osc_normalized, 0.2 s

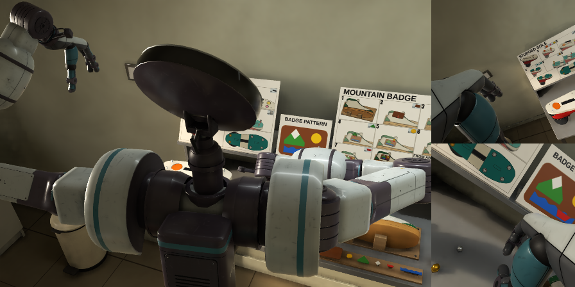R 604 -56 135, 4 0 -100, 98 -21 4, 10, tips 25 37 133, 26 79 135, 9 54 93. L 454 521 681, 0 0 -100, -100 0 0, 119, tips 21 14 152, 30 -130 154, 6 -130 154. Base. Camera -634 -244 1216, 79 26 -56, 24 -96 -10

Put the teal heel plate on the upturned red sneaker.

[0.008, -0.291, -0.194, -0.004, 0.015, -0.010, 0.83, 0.000, 0.000, 0.000, 0.000, 0.000, 0.000, 0.000, 0.000, 0.000, 0.000, 0.000, 0.000, 0.000, 0.000, 0.000, -1.00, 0.000, 0.000, 0.000, 0.000, 0.000, 0.000, 0.000, 0.000, 0.000, 0.000, 0.000, 0.000]
